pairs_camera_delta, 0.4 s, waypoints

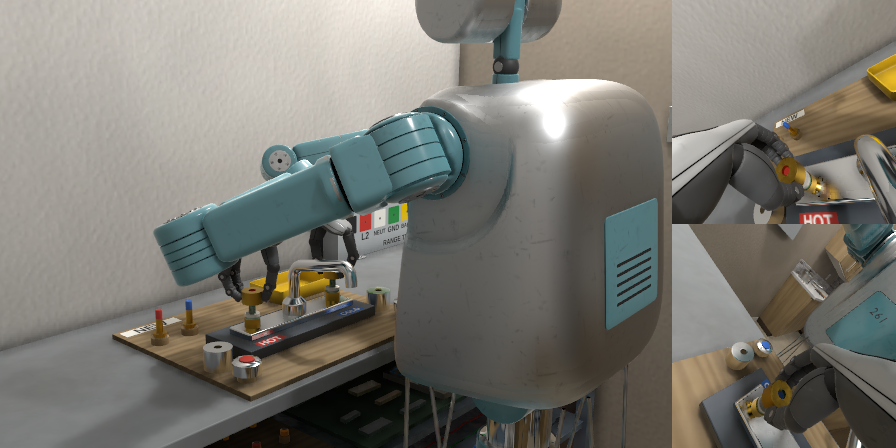R -7 85 1550, 0 97 23, 91 9 -39, 30, tips 15 24 125, 24 70 125, 7 69 125. L -144 119 1403, 0 97 23, 96 6 -26, 31, tips 16 -24 124, 24 -69 125, 6 -70 125. Base. Camera 546, 0 -97 -23

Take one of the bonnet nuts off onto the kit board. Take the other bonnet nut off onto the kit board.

R: position x=+17 y=-40 z=+40 rotation rx=+0.1 ry=+17.4 rz=+4.2 grip=-15 thumb thumb_x=+2 thumb_y=+17 thumb_z=-4 index index_x=-1 index_y=-8 index_z=-2 middle middle_x=+0 middle_y=-8 middle_z=-3 | L: position x=-46 y=-23 z=-29 rotation rx=+0.0 ry=+17.9 rz=+4.3 grip=-15 thumb thumb_x=+1 thumb_y=-14 thumb_z=-3 index index_x=-2 index_y=+7 index_z=-1 middle middle_x=+0 middle_y=+7 middle_z=-2 | base forward=+0 left=+0 turn_left=+0.0
